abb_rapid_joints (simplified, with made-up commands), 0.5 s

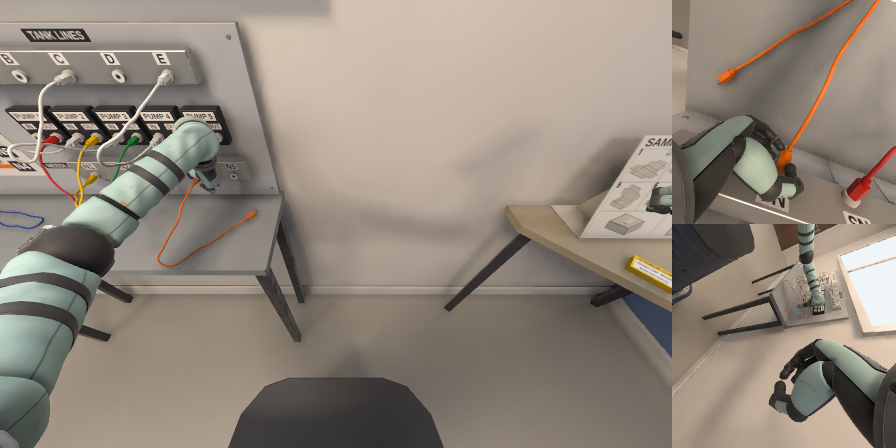R joints -3 75 54 113 150 -115 -23, 345 -440 1149, 45 -12 -88, 26 97 0, 0, tips 15 31 91, 16 48 92, 6 37 63. L joints 64 46 -39 67 73 -110 -51, 643 400 958, 41 81 -42, 0 45 89, 13, tips 14 -22 90, 14 -57 91, 6 -37 62. Torso joints 247. Base. Head 0 43. Camera 138 -1 1368, 64 0 -77, 0 -100 0
T_ROB_R: MoveAbsJ [-3.2,75.5,54.0,113.0,150.5,-114.5,-23.1], v10, fine, tool0;
T_ROB_R: g_MoveTo 0.0;
T_ROB_R: Set_thumb [14.7,30.7,90.6];
T_ROB_R: Set_index [15.7,48.2,91.7];
T_ROB_R: Set_middle [5.5,36.7,62.6];
T_ROB_L: MoveAbsJ [64.4,46.4,-38.6,67.1,72.7,-109.9,-51.2], v10, fine, tool0;
T_ROB_L: g_MoveTo 12.5;
T_ROB_L: Set_thumb [14.2,-21.7,90.2];
T_ROB_L: Set_index [14.3,-57.0,91.3];
T_ROB_L: Set_middle [5.6,-36.7,61.8];
Set_torso [246.8];
Set_base [0.0,0.0,0.0];
Set_head [0.0,42.9];

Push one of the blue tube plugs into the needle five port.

T_ROB_R: MoveAbsJ [-3.3,75.5,54.1,113.0,150.5,-114.6,-23.1], v10, fine, tool0;
T_ROB_R: Set_thumb [14.6,30.9,90.7];
T_ROB_R: Set_index [15.7,48.3,91.8];
T_ROB_R: Set_middle [5.5,36.7,61.7];
T_ROB_L: MoveAbsJ [58.8,52.1,-36.2,87.3,85.2,-124.0,-32.2], v200, fine, tool0;
T_ROB_L: g_MoveTo 5.2;
T_ROB_L: Set_thumb [14.2,-26.8,90.2];
T_ROB_L: Set_index [14.3,-52.0,91.3];
T_ROB_L: Set_middle [5.6,-37.0,61.9];
